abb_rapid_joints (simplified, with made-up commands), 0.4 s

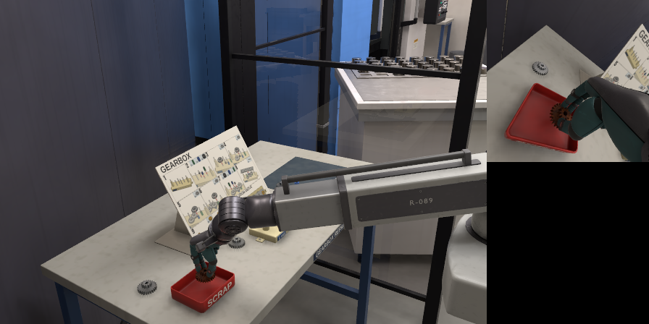R joints -29 80 119 -30 -55 54, 678 269 65, 0 -1 -100, 97 -24 0, 19, tips 15 30 122, 23 65 123, 6 64 123, -8 29 64, -17 31 56. Torso joints 711. Base. Camera 22 999 778, 53 -75 -39, -82 -57 -3
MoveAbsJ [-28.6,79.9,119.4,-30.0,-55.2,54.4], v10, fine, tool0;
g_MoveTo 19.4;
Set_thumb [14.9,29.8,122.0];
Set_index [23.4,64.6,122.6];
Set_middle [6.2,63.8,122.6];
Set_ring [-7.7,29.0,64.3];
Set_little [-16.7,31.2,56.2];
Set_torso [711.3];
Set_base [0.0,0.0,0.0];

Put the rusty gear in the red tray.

MoveAbsJ [-28.9,77.5,125.3,-29.0,-51.0,52.1], v80, fine, tool0;
g_MoveTo 4.7;
Set_thumb [15.2,41.5,117.7];
Set_index [22.6,60.0,121.6];
Set_middle [5.9,57.0,120.4];
Set_ring [-8.0,29.4,63.0];
Set_little [-16.7,31.3,57.4];
